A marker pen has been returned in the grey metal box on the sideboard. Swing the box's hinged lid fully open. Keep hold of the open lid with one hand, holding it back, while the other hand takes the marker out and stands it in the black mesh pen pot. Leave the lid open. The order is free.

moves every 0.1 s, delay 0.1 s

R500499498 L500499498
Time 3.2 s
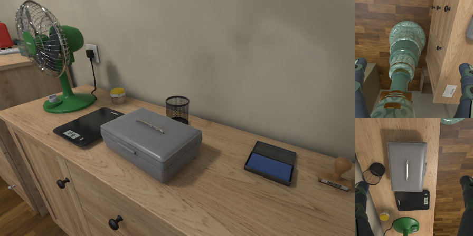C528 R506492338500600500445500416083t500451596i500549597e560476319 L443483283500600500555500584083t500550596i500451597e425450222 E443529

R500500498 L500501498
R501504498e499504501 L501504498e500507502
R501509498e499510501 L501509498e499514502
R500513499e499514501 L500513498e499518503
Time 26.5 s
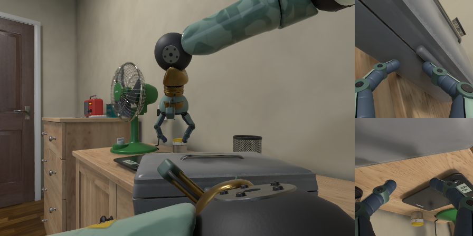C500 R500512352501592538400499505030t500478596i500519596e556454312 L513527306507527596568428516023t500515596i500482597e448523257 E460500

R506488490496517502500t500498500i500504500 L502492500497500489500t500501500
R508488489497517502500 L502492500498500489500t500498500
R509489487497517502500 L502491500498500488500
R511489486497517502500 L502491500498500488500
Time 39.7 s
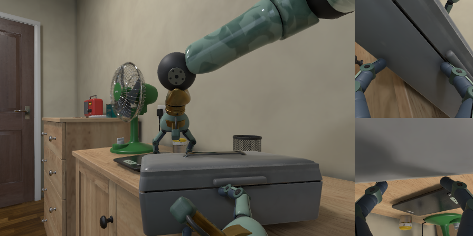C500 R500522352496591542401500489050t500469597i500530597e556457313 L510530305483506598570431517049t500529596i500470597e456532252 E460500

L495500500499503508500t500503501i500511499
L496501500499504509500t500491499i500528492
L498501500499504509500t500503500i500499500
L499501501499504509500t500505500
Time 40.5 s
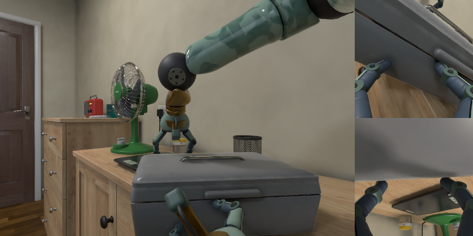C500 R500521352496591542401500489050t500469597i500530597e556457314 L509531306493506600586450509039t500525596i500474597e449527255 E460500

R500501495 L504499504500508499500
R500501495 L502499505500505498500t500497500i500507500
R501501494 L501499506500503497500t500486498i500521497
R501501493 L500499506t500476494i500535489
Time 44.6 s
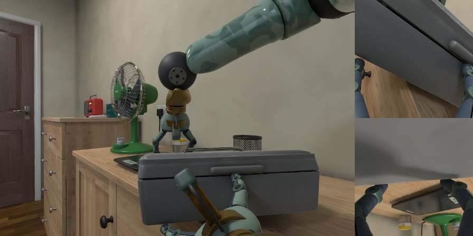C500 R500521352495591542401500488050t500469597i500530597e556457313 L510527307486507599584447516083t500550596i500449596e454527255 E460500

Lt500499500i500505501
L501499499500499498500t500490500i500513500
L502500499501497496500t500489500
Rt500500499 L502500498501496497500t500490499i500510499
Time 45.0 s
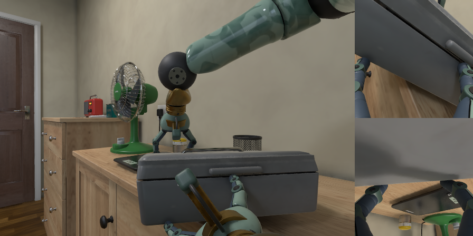C500 R500521352495591542401500488050t500469597i500530597e556457313 L510527307486507599583447516079t500546597i500456598e454528255 E460500

L501501498t500492499i500510499
L500502499500499501500t500494500i500510500
L500502499499501503500t500496500i500505500
L500502499499502504500t500496500i500504500
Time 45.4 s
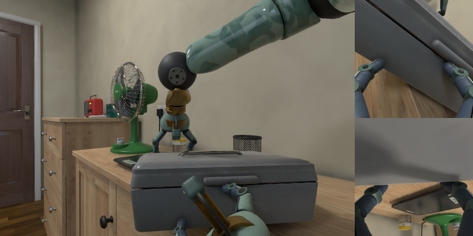C500 R500521352495591542401500488050t500469596i500530597e556457313 L510529306482507598582446518052t500532596i500469597e456529255 E460500

L500502499500502504500t500500501i500513498
Rt500500501 L500501499500502504500t500486497i500532489
L500501499499503504500t500506500i500499500
L501502499499503504500t500505500i500489502
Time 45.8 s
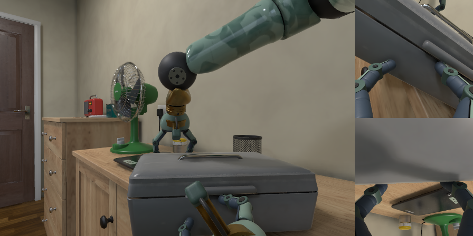C500 R500521352495591542401500488050t500469596i500530597e556457313 L511530306485507599586452516029t500523597i500484595e455528255 E460500

L501503498500503504500t500509501
L501502499500504502500t500505500
L499501499500505499500t500501500
L498500499500504497500t500499500
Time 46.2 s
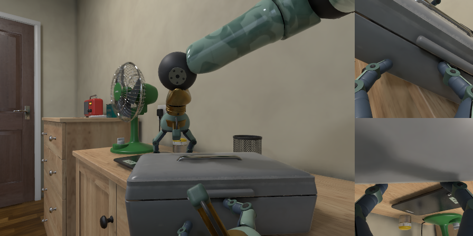C500 R500521352495591542401500488050t500469597i500530597e556457313 L511531306490507599589457512044t500529597i500474597e453527256 E460500

L499500499501504495500
L500500499501503496500
L500499499500501498500
hold
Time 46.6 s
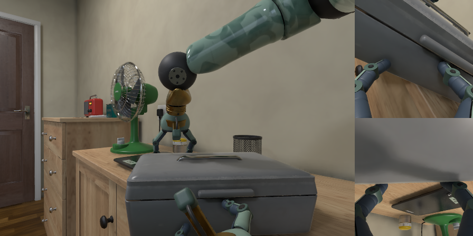C500 R500521352495591542401500488050t500469597i500530597e556457313 L511532306496507600588452507044t500528597i500473597e450527255 E460500

hold
R497499498500502500500 L494499498500505500500
R495499496500504500500 L490499498500509500500
R496500495 L491499499500508500500
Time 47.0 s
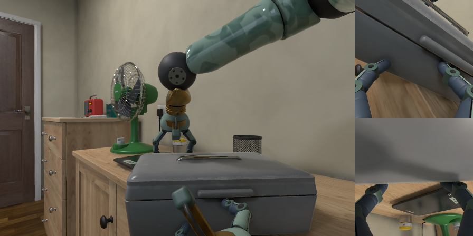C500 R500522352496591542401500490050t500469597i500530597e555456313 L510531306499507600587452504044t500528597i500473597e448526255 E460500

R499501494 L496499502500506499500
R501501493i500501500 L499499504500504499500
R501502492 L500498504
L500499504501500499500
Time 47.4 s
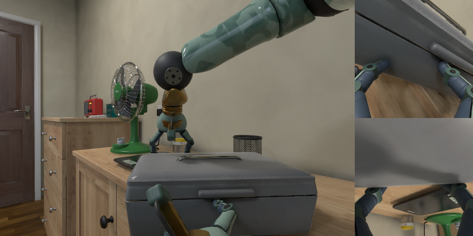C500 R499521351497590543400500492050t500469597i500529597e555456313 L508531307509508599587451496044t500528597i500473596e442524254 E460500

L500499503501500499500i500500502
Rt500501499
Li500500503
L500498504501501499500t500506500i500493503
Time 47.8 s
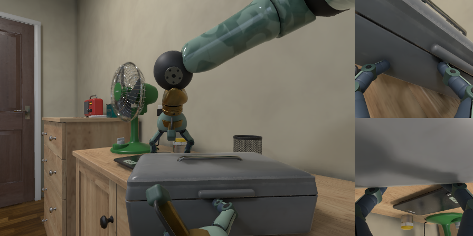C500 R499521351496590543400500492050t500469596i500530597e555456313 L508531307508508599586450497044t500528597i500473595e443524254 E460500

Ri500501500 L501498505501501496500t500509500i500487503
L501497506500501492500t500510500i500486503
L501496507500502487500t500511499i500485502
R501503494t500500501i500502501 L500494507500502485500t500513499i500486501
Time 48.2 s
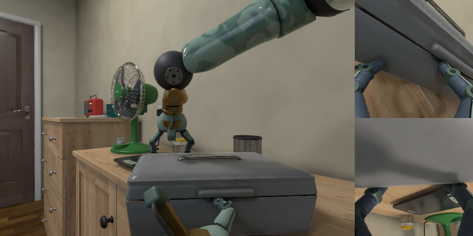C500 R499521351496590543400500492050t500470596i500530597e555456314 L508531307509508599583445497049t500528597i500469596e443525253 E460500

L498493507500502486500t500516498i500488500
R501502495 L498493506501502488500t500517498i500490500
R500502496 L499495504501500493500t500517498
R500501498t500504499i500494499 L499496501502497497500t500516497
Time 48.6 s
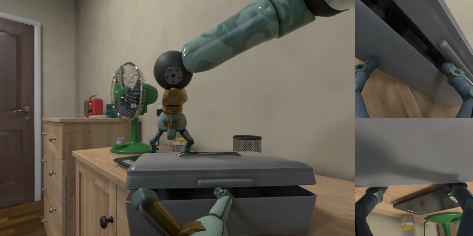C500 R499521351496590543400500492051t500470597i500531597e554456314 L508530307512509599571430497060t500533597i500462597e442527251 E460500

R501501498t500513498i500482497 L500496499502491500500t500514497i500494499
R501500498t500521496i500471492 L501494497502486504500t500497500i500507501
Rt500515497i500477494 L501492495501486509500t500479500i500529500
R500500498t500503500i500494499 L499491496500488511500t500465496i500547492
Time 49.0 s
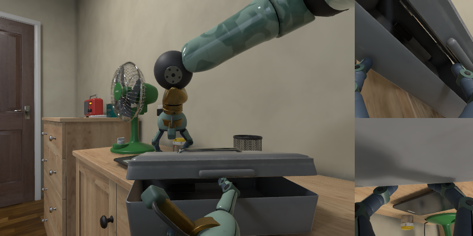C500 R499521351497591542400500492027t500480595i500518595e555456313 L508529307499507600572430506075t500542595i500456597e447529252 E460500

Rt500493502i500508503 L498494498499493507500t500466490i500549482
Rt500491502i500513504 Lt500516501i500484499
Rt500491502i500513503 L500499498500499500500t500533504
Rt500491501i500514502 Lt500535504i500466505
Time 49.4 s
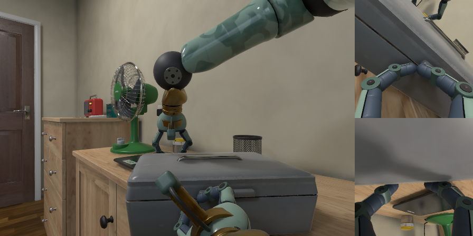C500 R499521351497591542400500492027t500479596i500517596e554456314 L508527306487507599577438515014t500514594i500489595e451529254 E460500

Rt500490501i500514501 Lt500523499
Rt500491500i500513500 Lt500503499
Rt500493499i500510499 Lt500497501
Rt500495499 Lt500495501
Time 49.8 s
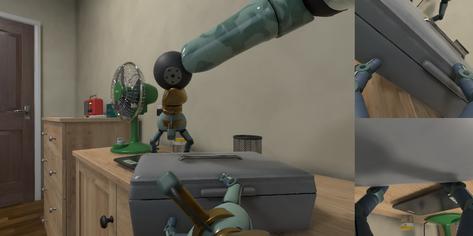C500 R499521352497591542400500492051t500469597i500531597e554456313 L508527306487507599577438515067t500542596i500464597e452529254 E460500

L502499498501504501500t500491501i500506501
R501499499500499500500 L504500496503511503500t500481499i500523498
Ri500499500 L505501496504513508500t500497500i500503500
R500499500t500499500 L503503497504509513500t500502500
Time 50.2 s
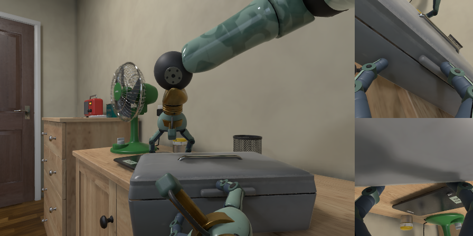C500 R499521352496591542400500491058t500466596i500535596e554456313 L509527305496504600580441506041t500527597i500475597e450528254 E460500

Rt500501500i500497500 L502504497504504515500t500506500i500491500
Ri500496500 L501504498503501513500
Rt500503500 L501502499502499511500
L501502500502499510500
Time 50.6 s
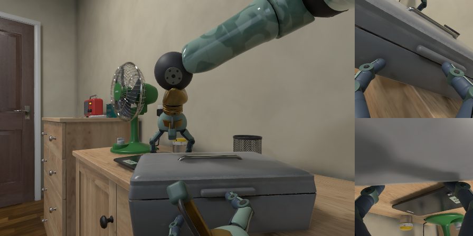C500 R499521352496591542400500491055t500467596i500532596e554456314 L510529305502500600591458498054t500532597i500468597e447525255 E460500

L501502501503497511500
L501503502504495513500
L501503502504495511500
L500501502503496505500
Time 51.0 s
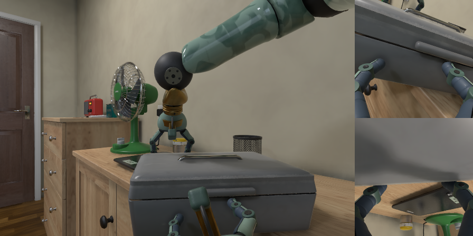C500 R499521352496591542400500491052t500469596i500531596e554456314 L511530306497495600597475502054t500532596i500468597e450524257 E460500

R500500497 L499499503
R500501495 L500499503500500499500
R500501494t500501501 L499499503500501498500
R501501493i500499501 L499499503500501498500
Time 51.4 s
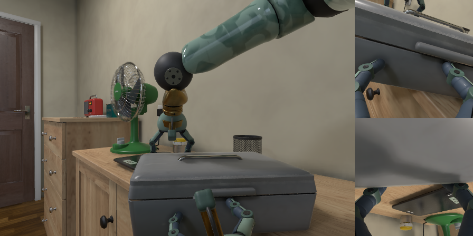C500 R499522352496591542400500491052t500469596i500531596e554456314 L510530308495493600597477504054t500532596i500468597e451524257 E460500

R501502493 L499499504500501498500
hold
hold
Rt500502500 L499499505501503493500t500505500i500495502
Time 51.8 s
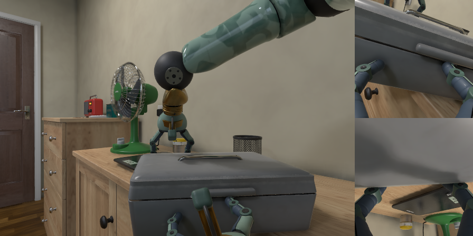C500 R499521351496590543400500491052t500468597i500531597e555456313 L510530308495493600597474504054t500532596i500467595e451524257 E460500

Ri500498500 L500498506501504487500t500510500i500489502
L500497506501503484500t500511500i500488502
L500496506502502482500t500513499i500488502
L499495507502502482500t500515498i500489501
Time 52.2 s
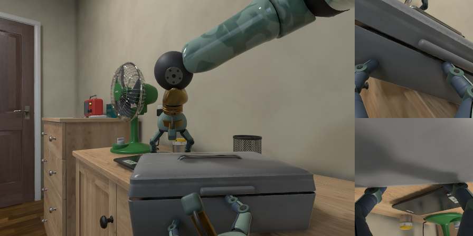C500 R499521351496590543400500491052t500469597i500531597e555456314 L511530308496494600591458501061t500533598i500461596e451526256 E460500

R501503495t500502500 L498496507502501483500t500515496i500491500
R500502496i500497500 L498496504502498489500t500515496
R500501498 L499496500501495495500t500513496
R500500498500500500500 L500495497500493499500t500506499i500501501
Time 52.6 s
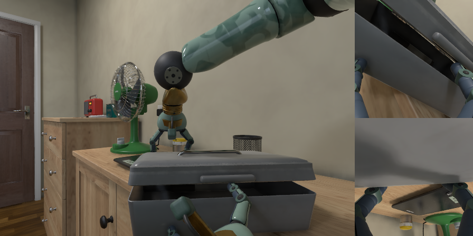C500 R499521352496591542400500491051t500469597i500531597e554456313 L511530309492494600582442503080t500541596i500451596e452529254 E460500

R501500498 L500494496499492502500t500492502i500513504
R501500498t500503500 L500492496498492505500t500479501i500531503
R500500498 L499491497497494507500t500466497i500548495
L498494499497496506500t500464493i500550485
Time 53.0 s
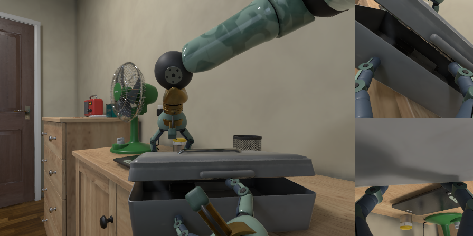C500 R499521352496591542400500491049t500470597i500530597e554456314 L511527307480496598583446514053t500533597i500470600e457529255 E460500

Rt500501499i500498499 Lt500517499i500480497
Lt500535501
Ri500501500 Lt500543498
Rt500499500i500502500 Lt500530493
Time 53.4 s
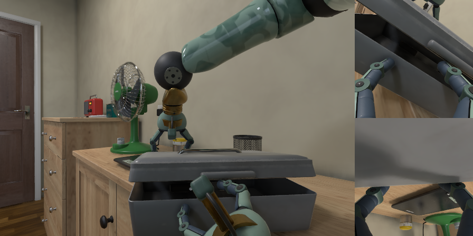C500 R499521352496591542400500491046t500471596i500528596e554456313 L510526307478497598585450518055t500535598i500469599e458529255 E460500

Ri500502501 Lt500520492
Ri500502501 Lt500509496
Rt500498501 Lt500503498
Ri500502500 L500498498t500499500
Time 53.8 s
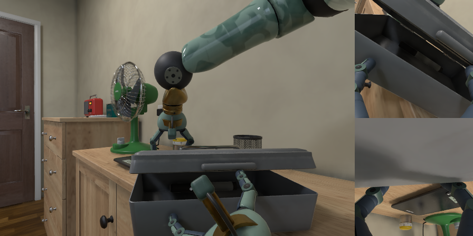C500 R499521352496591542400500491048t500471596i500530597e554456313 L510526307478497598585450518083t500554593i500459597e458529255 E460500

R500499499 L499495499498499502500t500497501
L498490500495497504500t500495502
R500499499t500498500 L497487500495496507500t500494502
L497487500495497509500t500494502
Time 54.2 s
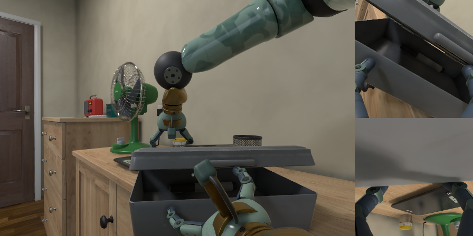C500 R498521352496591542400500491050t500470597i500531597e554456314 L510524307476500597587455522082t500551593i500458597e458528256 E460500

R500499499i500500499 L496487503496502510500t500492503
L496488505496509510500t500491503
R500500499 L495491507496513509500t500490503e476482506
L495493508497515508500t500489503e473473509
